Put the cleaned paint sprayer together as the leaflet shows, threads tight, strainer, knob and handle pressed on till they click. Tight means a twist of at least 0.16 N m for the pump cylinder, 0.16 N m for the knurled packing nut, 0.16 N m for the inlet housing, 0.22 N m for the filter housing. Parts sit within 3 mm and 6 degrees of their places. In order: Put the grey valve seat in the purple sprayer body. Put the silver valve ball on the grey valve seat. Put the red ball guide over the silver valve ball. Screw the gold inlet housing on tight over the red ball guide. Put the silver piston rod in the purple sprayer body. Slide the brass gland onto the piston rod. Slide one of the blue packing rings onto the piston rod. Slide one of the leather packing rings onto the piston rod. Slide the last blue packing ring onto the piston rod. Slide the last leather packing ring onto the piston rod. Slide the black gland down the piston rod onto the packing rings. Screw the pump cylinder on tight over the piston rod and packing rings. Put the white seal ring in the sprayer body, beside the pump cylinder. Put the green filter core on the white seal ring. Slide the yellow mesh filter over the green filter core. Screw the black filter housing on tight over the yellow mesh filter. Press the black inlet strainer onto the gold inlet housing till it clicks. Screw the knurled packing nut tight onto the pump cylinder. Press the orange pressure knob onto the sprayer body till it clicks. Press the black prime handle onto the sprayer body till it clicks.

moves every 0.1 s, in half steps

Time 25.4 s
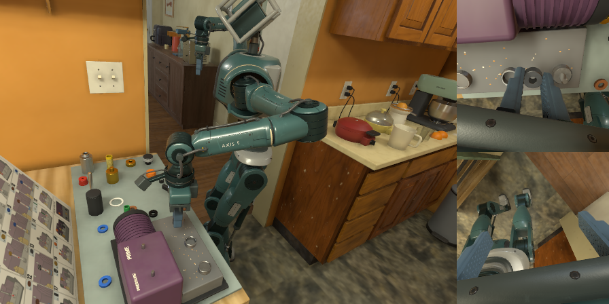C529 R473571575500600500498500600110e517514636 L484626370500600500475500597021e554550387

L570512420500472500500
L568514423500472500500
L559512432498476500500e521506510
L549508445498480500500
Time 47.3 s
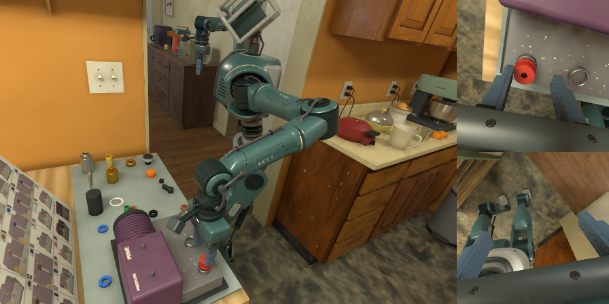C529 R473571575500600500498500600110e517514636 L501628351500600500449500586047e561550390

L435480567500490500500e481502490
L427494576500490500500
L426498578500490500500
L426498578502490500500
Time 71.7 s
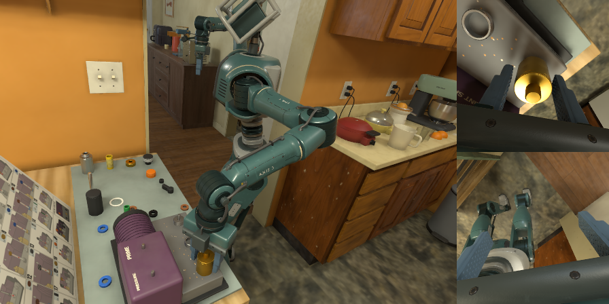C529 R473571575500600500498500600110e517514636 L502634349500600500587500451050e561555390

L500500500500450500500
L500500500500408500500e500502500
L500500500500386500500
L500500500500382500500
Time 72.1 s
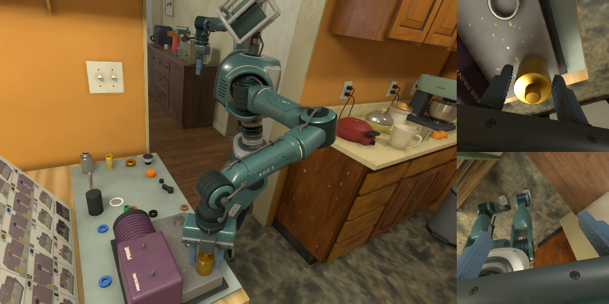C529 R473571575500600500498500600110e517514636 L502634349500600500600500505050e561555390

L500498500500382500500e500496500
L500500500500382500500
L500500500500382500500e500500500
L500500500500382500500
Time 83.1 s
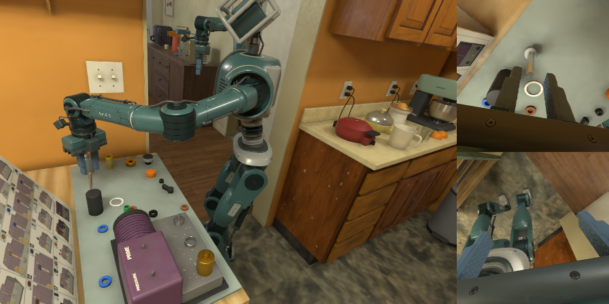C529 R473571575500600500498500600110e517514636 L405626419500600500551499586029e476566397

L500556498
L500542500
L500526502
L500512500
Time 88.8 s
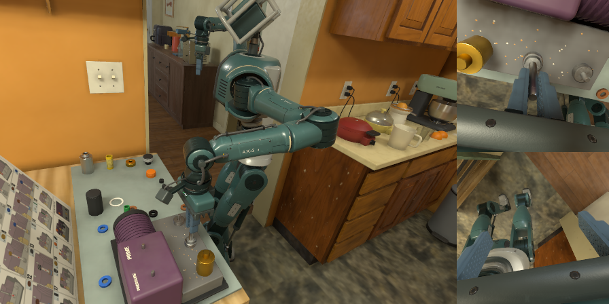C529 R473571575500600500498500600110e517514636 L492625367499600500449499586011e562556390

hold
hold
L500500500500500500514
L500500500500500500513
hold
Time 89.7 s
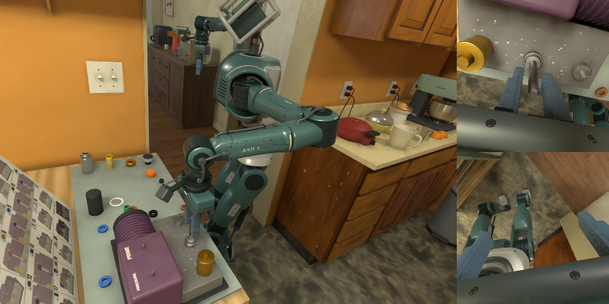C529 R473571575500600500498500600110e517514636 L492623367499600500450499586024e562555391

L494436505
L487428509500510500519
L476452517500538500500
L460482526500562498500e468506483
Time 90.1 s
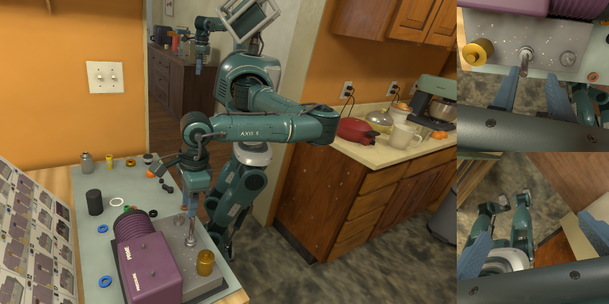C529 R473571575500600500498500600110e517514636 L488611370499600500466500594037e562554390

L447500536500572498500e458510478
L440510540500574500500e449510477
L434518545500576500500
L431522547500576500500
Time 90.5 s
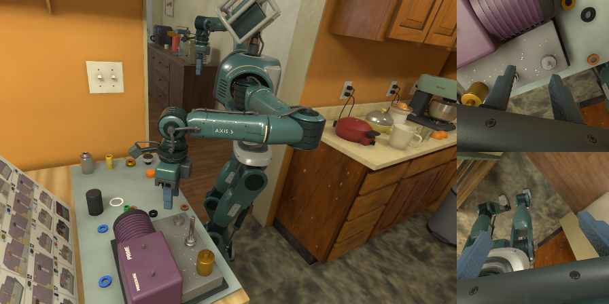C529 R473571575500600500498500600110e517514636 L477613377500600500513500599043e552556385

L431522547500576500500
L434520545500574502500
L438520543500574502500
L442526540500572502500
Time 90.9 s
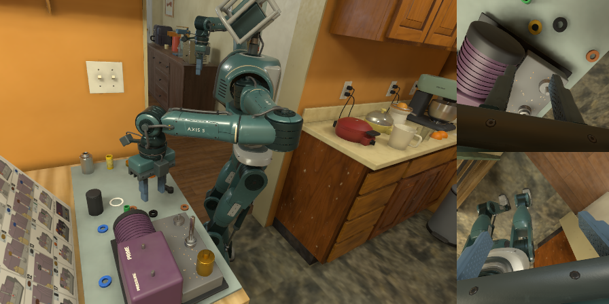C529 R473571575500600500498500600110e517514636 L461618388500600500568500573043e538557381

L449536535500566500500
L460548526500550500500
L477558514500526500500
L490558505
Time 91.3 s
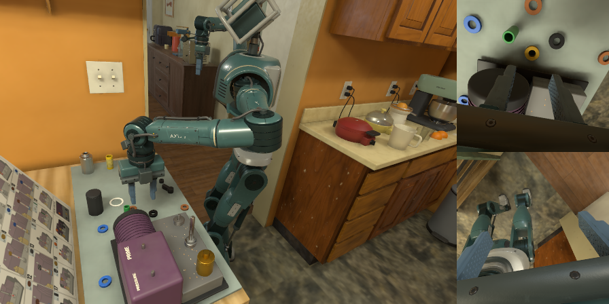C529 R473571575500600500498500600110e517514636 L454629392500600501587499550043e527558380

L498544500
L500524500
L502510500
hold
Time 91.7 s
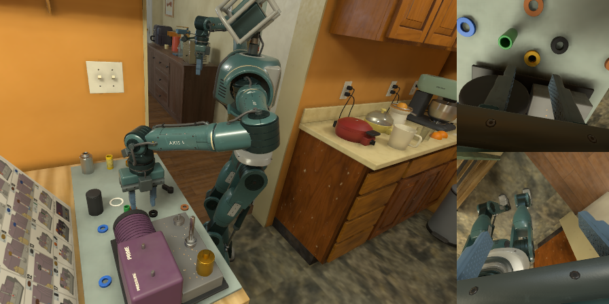C529 R473571575500600500498500600110e517514636 L454634393500600501587500550043e526559380

hold
L500512500
L498528500
L498548500
L500560500
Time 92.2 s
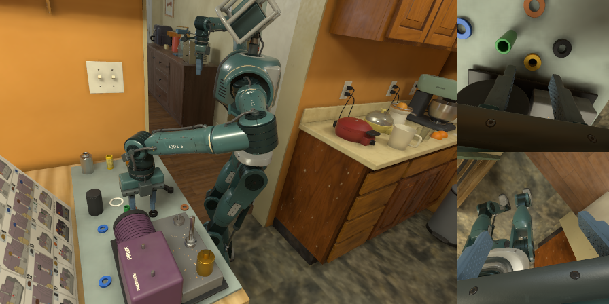C529 R473571575500600500498500600110e517514636 L454639393500600501586500550043e524559380

L502560500
L502550500
L500534500
L498520498
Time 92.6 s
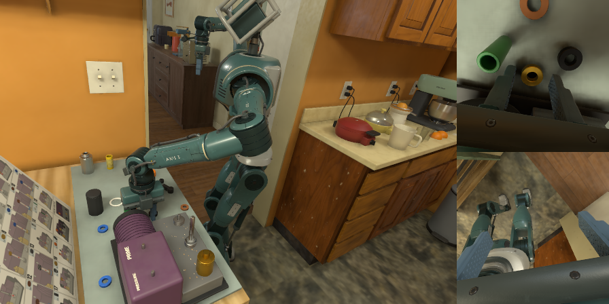C529 R473571575500600500498500600110e517514636 L454650393500600501586500550043e520561380

L500508500
L500502500
hold
L500500500500500500479
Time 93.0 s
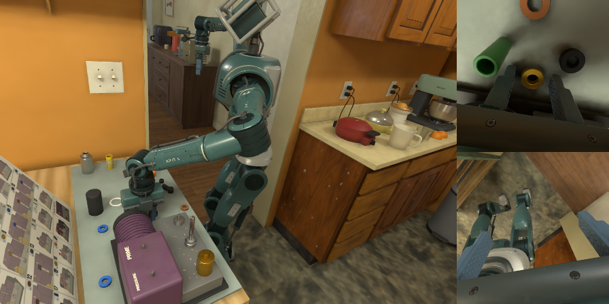C529 R473571575500600500498500600110e517514636 L454651393500600501586500550043e520561380

hold
hold
hold
hold
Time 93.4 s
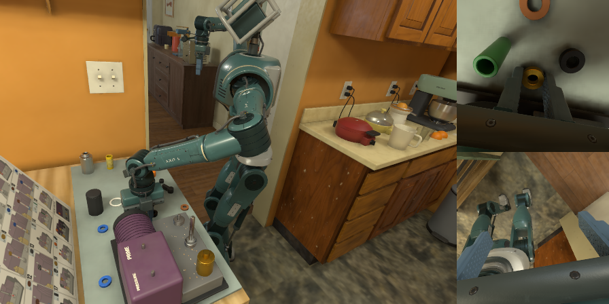C529 R473571575500600500498500600110e517514636 L454651393500600501587500550025e520561380

hold
L500500500500500500496
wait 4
L500484500
L500464500
L500436500
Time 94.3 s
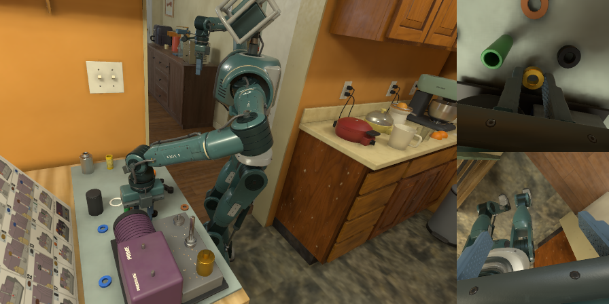C529 R473571575500600500498500600110e517514636 L454648393500600501587500550025e521561380

L500412500
L500396500
L504396498500496500500
L517418490500476500500e534498500
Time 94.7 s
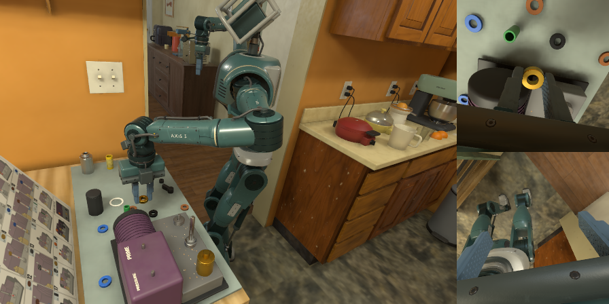C529 R473571575500600500498500600110e517514636 L454625392499600500585500553025e527558380

L532444479500454500500e540500502
L547464469500436500500e553498505
L558472462500426500500e561496508
L566476455500424500500e566496513
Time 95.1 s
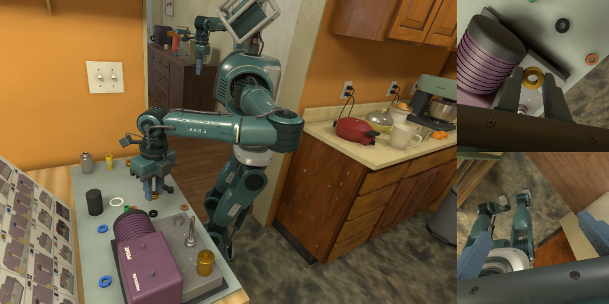C529 R473571575500600500498500600110e517514636 L465617385499600500551501586025e539557382

L571476450502426500500e572490519
L577474448502428500500e573490523
L577472448500428498500e571494525
L562476457500426498500e552498521
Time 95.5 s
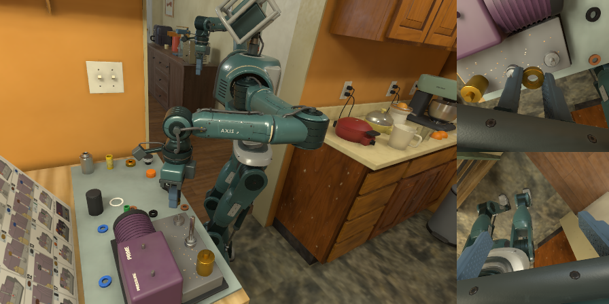C529 R473571575500600500498500600110e517514636 L479612376499600500506500600025e554556386

L545486469500426500500
L542492474500434500500
L542494474500446498500
L534496476500462498500
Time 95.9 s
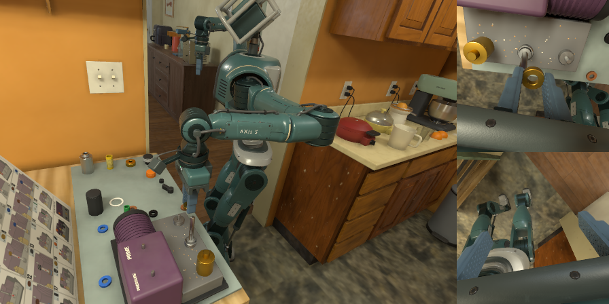C529 R473571575500600500498500600110e517514636 L490610369500600500456500590025e561554390

L522498484500478500500
L511500493500490500500
hold
L500500500
hold
L500502500
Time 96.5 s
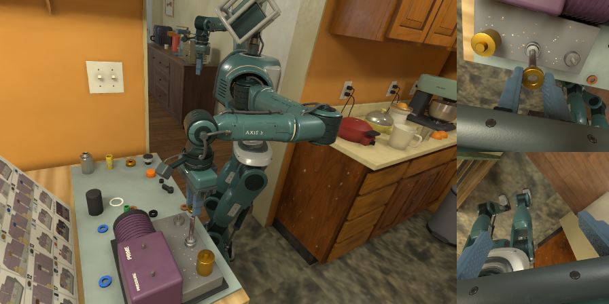C529 R473571575500600500498500600110e517514636 L492610367500600500450500587025e563554391

L500510500
L500518498
L500522498
L500522498e502510500
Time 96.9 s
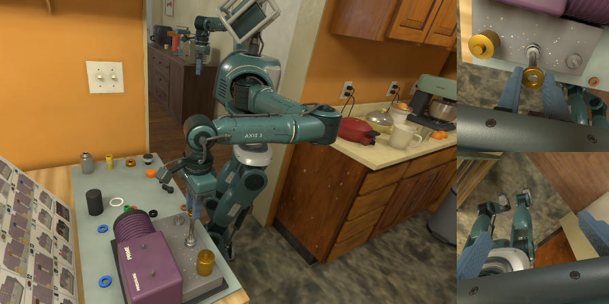C529 R473571575500600500498500600110e517514636 L492613367500600500450500587025e563554391

L502520500
L500520500
L500532500
L500546500
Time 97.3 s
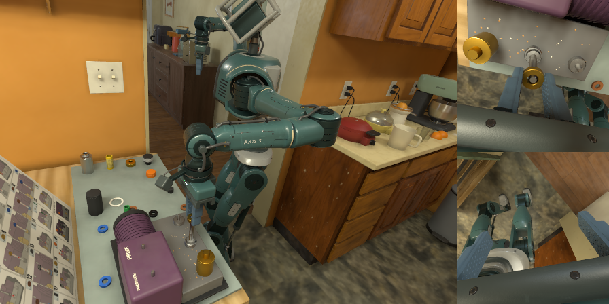C529 R473571575500600500498500600110e517514636 L492618367500600500450500587025e563555391

L500554500
L500556500
L500552500
L500544500
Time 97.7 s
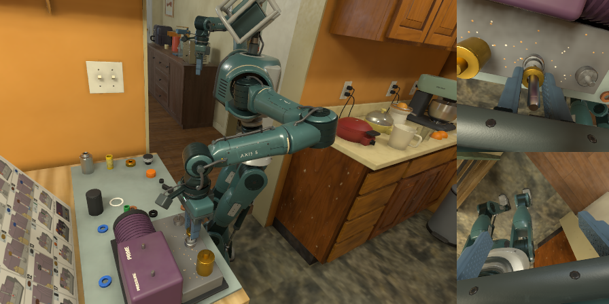C529 R473571575500600500498500600110e517514636 L492628367500600500450500587025e561556390

L500530500
L500516500e502510500
L500506500e504508502
L500502500
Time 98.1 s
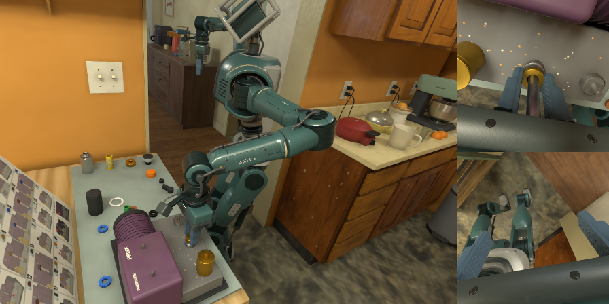C529 R473571575500600500498500600110e517514636 L492634367500600500450500587025e560557389

hold
hold
L500502500500500500515
hold
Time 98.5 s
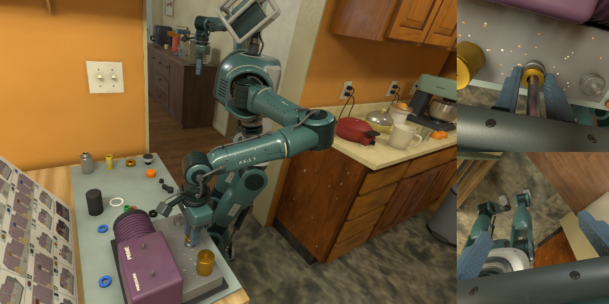C529 R473571575500600500498500600110e517514636 L492634367500600500450500587033e560557389

hold
hold
L500490500
L500476500
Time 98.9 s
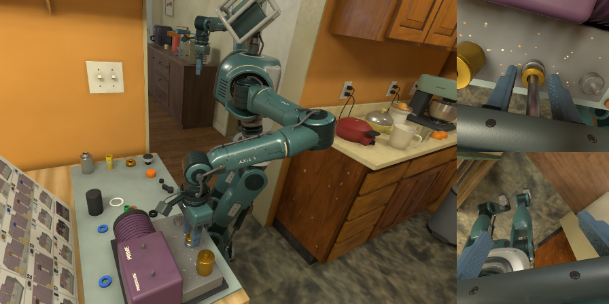C529 R473571575500600500498500600110e517514636 L492634367500600500450500587040e560557389

L500452500
L500424500
L490408503
L475410507500502500500e487502493
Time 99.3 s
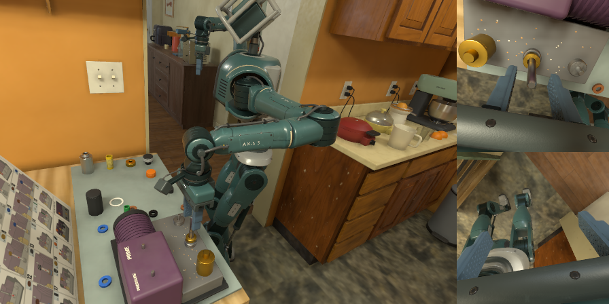C529 R473571575500600500498500600110e517514636 L491617368500600500450500587040e562555391

L447436514500504500503
L416476521500506500500
L396508529502506500500
L393520531502506500500
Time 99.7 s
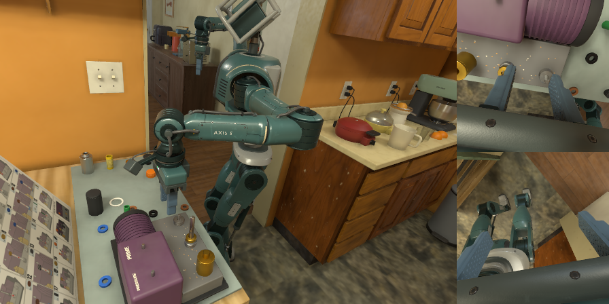C529 R473571575500600500498500600110e517514636 L476612371500600500453500588043e550556385

L394522529500506500500
L394520529498506500500
L394522529498506500500
L394522529500506502500
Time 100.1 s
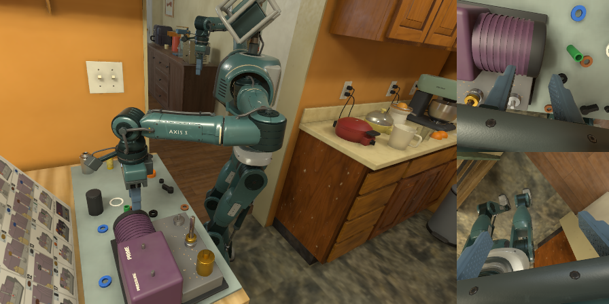C529 R473571575500600500498500600110e517514636 L451617378500600500458500591043e528557380

L398526529500504502500
L402536526500506502500
L412552523500506500500
L432570519500504500500
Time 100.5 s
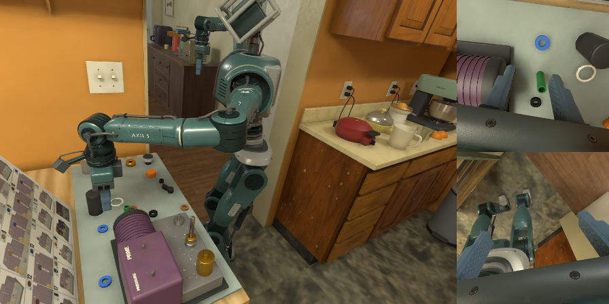C529 R473571575500600500498500600110e517514636 L433624383500600501461499592043e507561382

L455580511
L480578504498502502500
L498564500
L504544498
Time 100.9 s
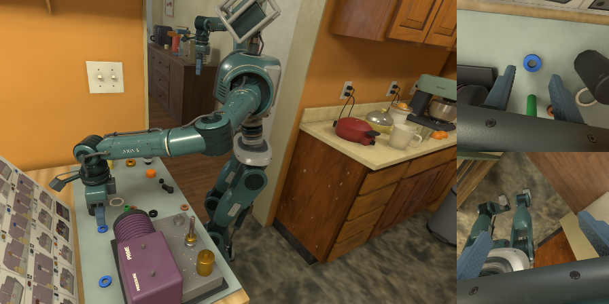C529 R473571575500600500498500600110e517514636 L427640384500600500462500592043e500566384

L502524498
hold
L500502500
hold
hold
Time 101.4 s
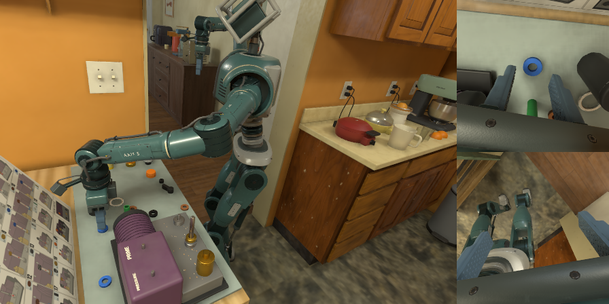C529 R473571575500600500498500600110e517514636 L427643384500600500462500592043e499567384

L500512500
L500524500e494502503
L500530500e488502503
L498530500
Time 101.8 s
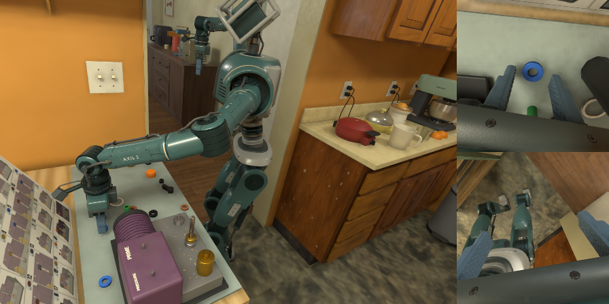C529 R473571575500600500498500600110e517514636 L427648384500600500462500592043e498567385

L500524500
L500516500
hold
L500502500
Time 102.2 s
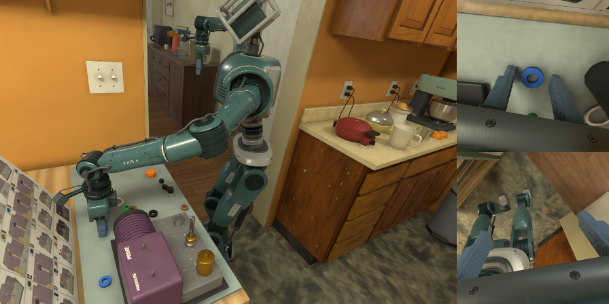C529 R473571575500600500498500600110e517514636 L427651384500600500462500592043e497568385

hold
L500500500500500500479
hold
hold
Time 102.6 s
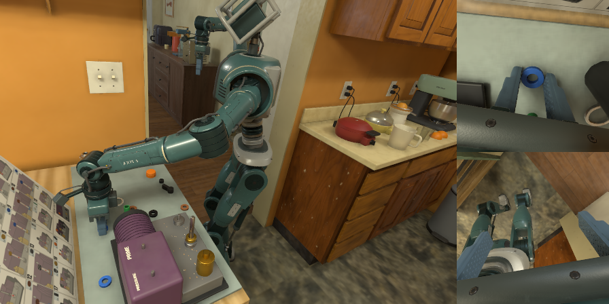C529 R473571575500600500498500600110e517514636 L427651384500600500462500592027e497568385

hold
hold
hold
L500500500500500500495
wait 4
L500486500
L502468500
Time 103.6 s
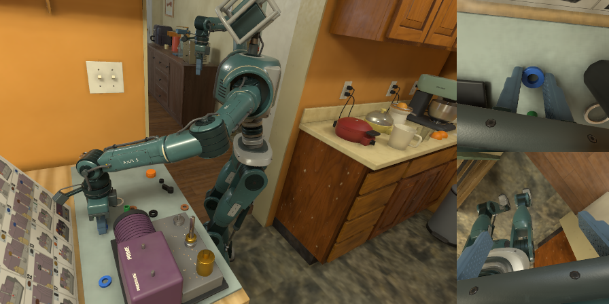C529 R473571575500600500498500600110e517514636 L427649384500600500462500592027e497568385

L504440500
L510418497
L523406494500498500500
L539408490
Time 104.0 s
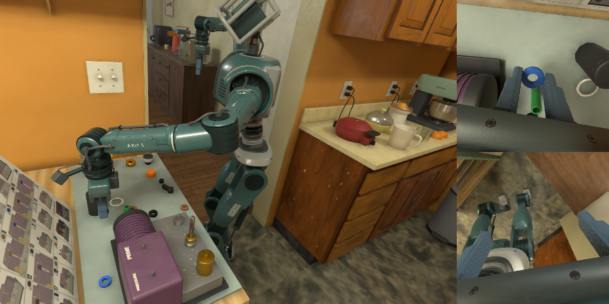C529 R473571575500600500498500600110e517514636 L429635384499600500462500592027e503564383

L557418484500496498500
L572430480502496498500
L586448477502494498500
L594464474500494500500
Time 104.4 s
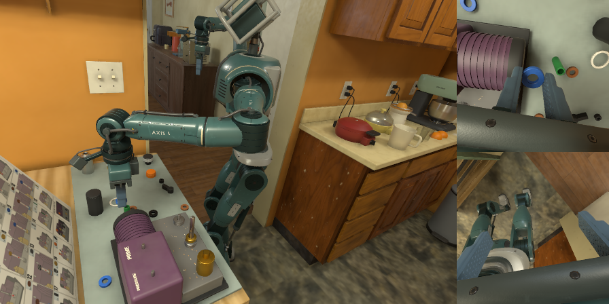C529 R473571575500600500498500600110e517514636 L446619379500600500458500591027e519559380

L598474474500494500500
L600478474502494500500
L600480474502494498500e594492512
L600480474500494498500e590500519
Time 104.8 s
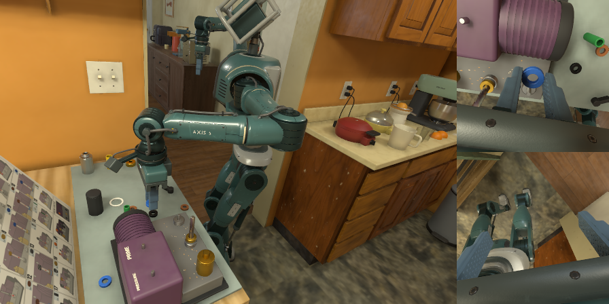C529 R473571575500600500498500600110e517514636 L465614374499600500455500589027e540556382

L600480474
L596482474500496500500
L584486477500494498500
L568490481500494498500
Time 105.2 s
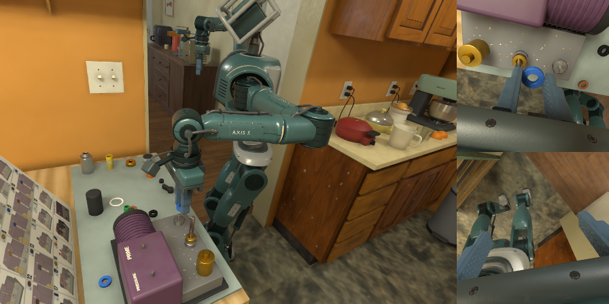C529 R473571575500600500498500600110e517514636 L486610369500600500451500587027e558555388

L547496487
L529498491
L514500497
hold
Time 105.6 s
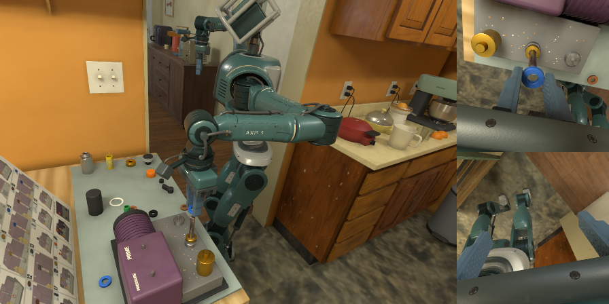C529 R473571575500600500498500600110e517514636 L492610367500600500450500587027e563554391

L500500500
hold
L500502500
L500512500
L500522500
L500524498
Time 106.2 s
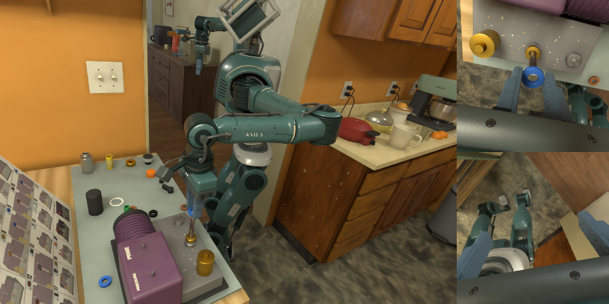C529 R473571575500600500498500600110e517514636 L492611367500600500450500587027e563554391

L500522498e502510500
L500524500
L500530500
L500544500
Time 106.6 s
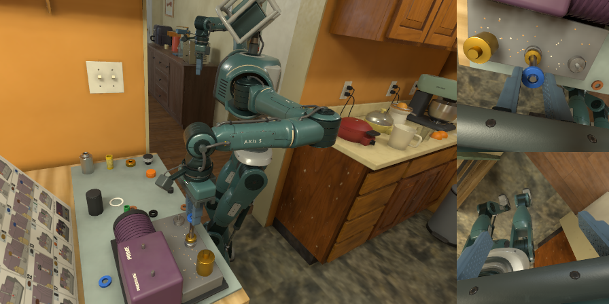C529 R473571575500600500498500600110e517514636 L492618367500600500450500587027e563556391

L500556500
L500558500
L500552500
L500536500
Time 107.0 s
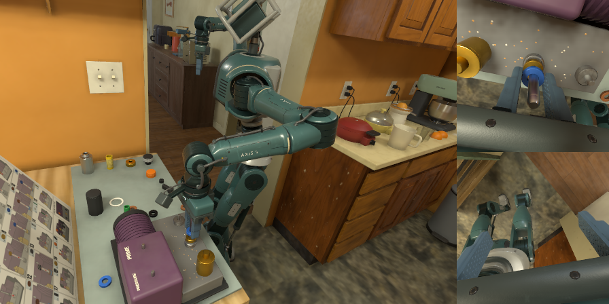C529 R473571575500600500498500600110e517514636 L492629367500600500450500587027e561556390

L500522500
hold
hold
hold
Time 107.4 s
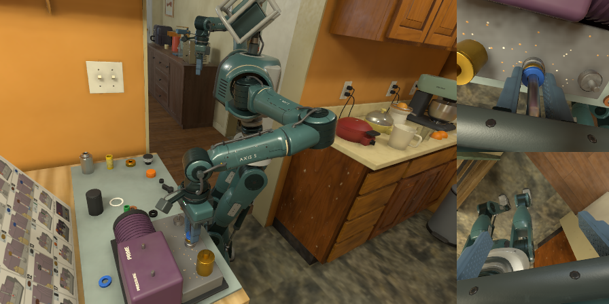C529 R473571575500600500498500600110e517514636 L492632367500600500450500587027e561556390

L500502500500500500514
L500502500500500500513
L500500500
hold
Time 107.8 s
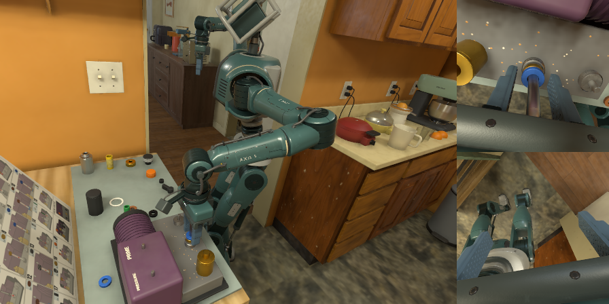C529 R473571575500600500498500600110e517514636 L492632367500600500450500587040e561556390

L500492500
L500478500e506504503
L500452500e513506507
L500424500
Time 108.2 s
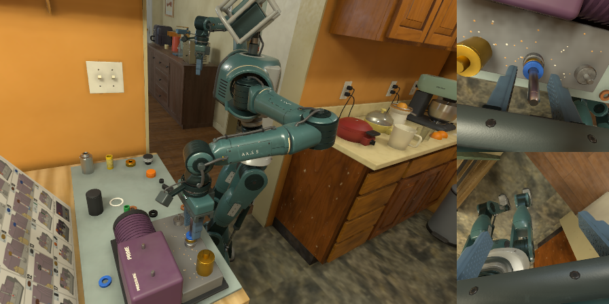C529 R473571575500600500498500600110e517514636 L492625367500600500450500587040e562556390

L491414509502498500500
L474422521502494500500
L452450537500492500503
L431486553500490500500
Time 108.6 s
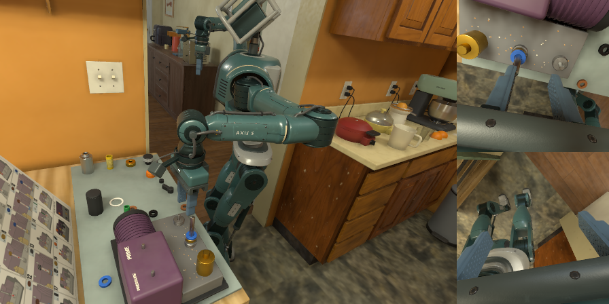C529 R473571575500600500498500600110e517514636 L487612371499600500447500585041e560555389

L420514565500488498500
L416528567500488500500
L418534565500488500500
L420536563500490500500
